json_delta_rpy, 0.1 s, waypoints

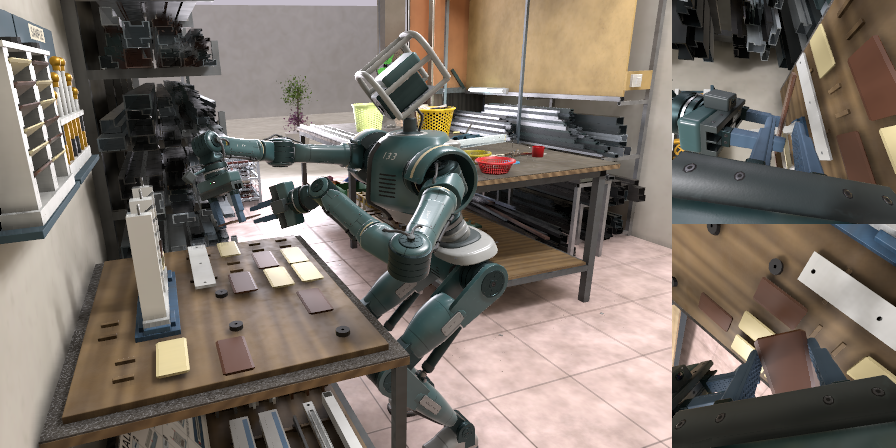R 557 19 166, -17 33 -93, 69 -64 -35, 57. L 491 31 179, 70 -63 -34, -16 33 -93, 22. Base. Camera 704 1266 532, -31 -90 -30, -94 34 -3

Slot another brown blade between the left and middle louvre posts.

{"right": {"position": {"x": 0.2, "y": -0.2, "z": -0.1}, "rotation": {"roll": 0.0, "pitch": -0.2, "yaw": 0.4}, "grip": 0.41}, "left": {"position": {"x": 7.0, "y": -6.0, "z": -2.9}, "rotation": {"roll": -0.1, "pitch": 0.5, "yaw": 0.8}}, "base": {"forward": -0.1, "left": -0.4, "turn_left": 0.0}}
